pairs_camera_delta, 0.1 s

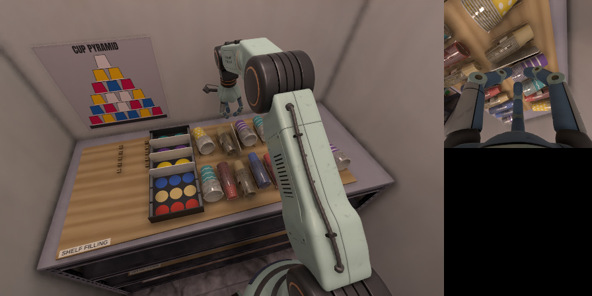R 34 -149 852, 7 60 80, 64 -64 43, 24, tips 0 -20 146, 17 10 146, -17 10 146. Base. Camera 737, 0 -66 -75

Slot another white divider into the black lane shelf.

position x=+15 y=-2 z=+29 rotation rx=+2.0 ry=+18.3 rz=+17.2 grip=+1 thumb thumb_x=+0 thumb_y=+0 thumb_z=+0 index index_x=+0 index_y=+0 index_z=+0 middle middle_x=+0 middle_y=+0 middle_z=+0 | base forward=+0 left=+0 turn_left=+0.0
